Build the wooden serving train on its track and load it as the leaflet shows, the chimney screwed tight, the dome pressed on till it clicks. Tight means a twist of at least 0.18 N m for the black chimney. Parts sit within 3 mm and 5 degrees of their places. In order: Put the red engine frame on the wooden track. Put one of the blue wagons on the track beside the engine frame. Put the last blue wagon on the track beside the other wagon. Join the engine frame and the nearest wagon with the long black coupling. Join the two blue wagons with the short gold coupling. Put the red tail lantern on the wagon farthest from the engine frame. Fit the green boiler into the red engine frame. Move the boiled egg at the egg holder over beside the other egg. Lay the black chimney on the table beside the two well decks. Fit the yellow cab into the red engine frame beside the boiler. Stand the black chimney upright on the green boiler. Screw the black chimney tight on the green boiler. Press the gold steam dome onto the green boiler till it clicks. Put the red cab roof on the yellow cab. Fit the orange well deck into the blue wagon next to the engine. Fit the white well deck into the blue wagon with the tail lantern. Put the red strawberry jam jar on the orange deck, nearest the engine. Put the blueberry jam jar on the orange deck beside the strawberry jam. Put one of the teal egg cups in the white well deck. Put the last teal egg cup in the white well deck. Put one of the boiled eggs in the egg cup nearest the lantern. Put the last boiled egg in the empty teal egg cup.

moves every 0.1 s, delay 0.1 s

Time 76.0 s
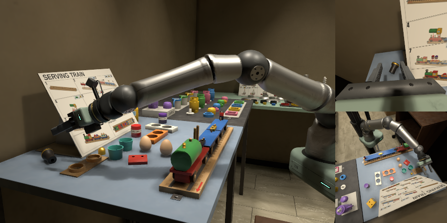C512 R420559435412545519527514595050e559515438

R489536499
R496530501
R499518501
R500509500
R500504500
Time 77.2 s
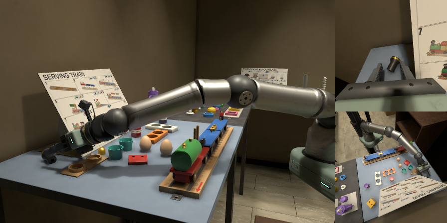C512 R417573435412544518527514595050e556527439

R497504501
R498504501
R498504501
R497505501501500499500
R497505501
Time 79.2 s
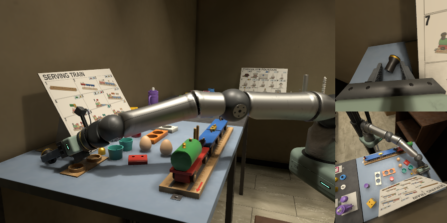C512 R414578435413545519527513595050e553537442

R500500500501500500495
hold
hold
R500500500500500500497
R500500500500500500495
R500501500499500500495
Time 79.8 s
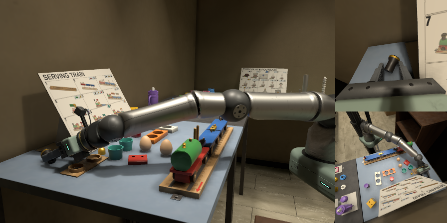C512 R414578435413545519527512595040e553537442

R500500500499500500495
R500500500500500500495
R500500500500500500495
R499500500500500500495
R500500500500500500495
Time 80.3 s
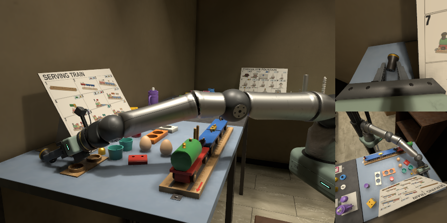C512 R414578435413545519527513595027e553538442

R500501500500500500495
R500500500
hold
R500500500500500500495
hold
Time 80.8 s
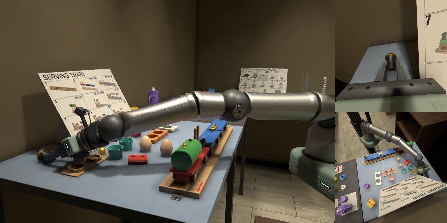C512 R414578435413545519527513595025e553538442

R500500500
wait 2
R500487500
R500473500
R501459500
R502453500
R503447501
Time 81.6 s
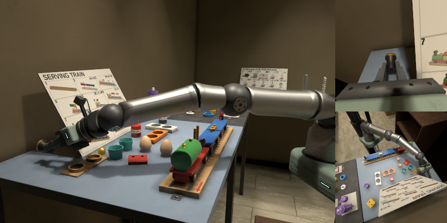C512 R414564435412545519527513595025e554529443

R505447502500501500500
R507448505501503500500
R511451508500505500500
R519467514500509499500
R527482519500512499500
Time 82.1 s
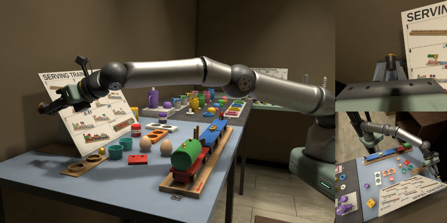C512 R419537438414545524533513594025e559512443

R533494523500514500500
R540504528500517500500
R545512531500519500500
R546515531501519500500
R547515531501519499500
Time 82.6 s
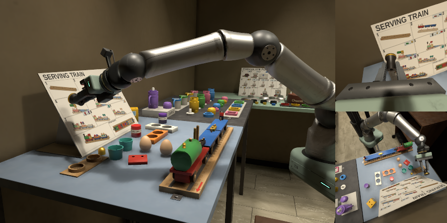C512 R440537453424545548559513580025e573492434

R547515530500520499500e518489482
R547516530500520500500
R546516529500519500500
R546516529500519499500
R547516529500519499500
